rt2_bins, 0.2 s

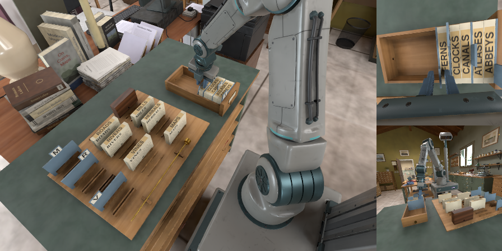R 453 -326 101, 13 -19 -97, -99 3 -14, 22. Base. Camera 156 260 697, 32 -50 -81, -86 -52 -2

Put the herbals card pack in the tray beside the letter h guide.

0 128 128 129 128 128 128 204 128 128 128
